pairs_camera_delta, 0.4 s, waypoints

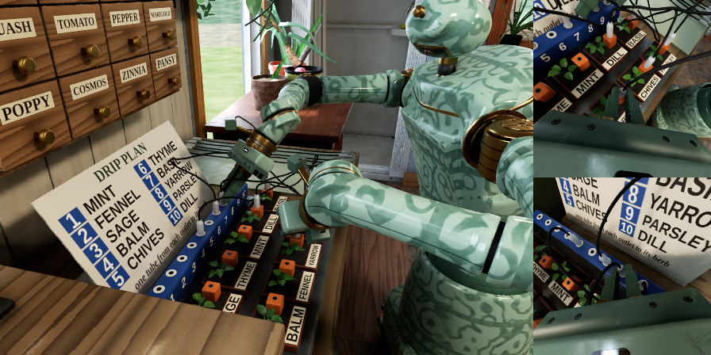R -91 38 837, -58 81 2, -49 -38 78, 12. L 60 97 714, -17 36 92, 97 -12 23, 12. Base. Camera 463, -1 -90 -44

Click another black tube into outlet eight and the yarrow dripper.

R: position x=+0 y=+0 z=+0 rotation rx=-0.1 ry=+0.0 rz=+0.0 grip=+15 | L: position x=+0 y=+0 z=+0 rotation rx=+0.1 ry=+0.0 rz=+0.0 grip=+15 | base forward=+0 left=+0 turn_left=+0.0
